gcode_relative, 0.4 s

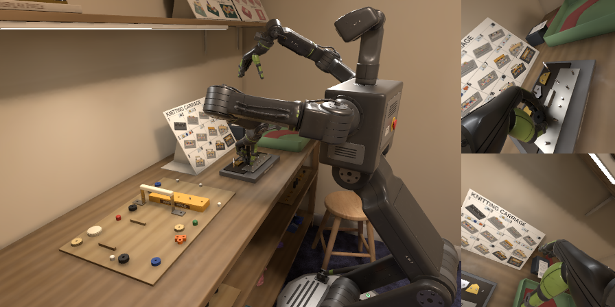R 563 -178 385, 0 0 -100, 100 0 0, 96, tips 15 -12 123, 21 106 124, 4 106 125, -13 107 122, -28 104 102. L 446 9 53, -1 0 -100, -87 50 1, 19, tips 17 -30 124, 24 -63 125, 6 -64 125, -9 -40 59, -21 -40 53. Base. Camera -220 1031 574, 56 -74 -37, -80 -59 -1

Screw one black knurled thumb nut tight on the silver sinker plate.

T1 G91 G1 X-0.1 Y-0.4 Z0.0
T2 G91 G1 X-0.2 Y-0.1 Z-0.2 A0.0 B0.0 C0.0 S18.5
T2 M100 (thumb) 2.1 14.3 4.5
T2 M100 (index) 0.7 -7.2 2.0
T2 M100 (middle) 0.2 -7.8 2.9
T2 M100 (little) -0.4 -0.2 0.1
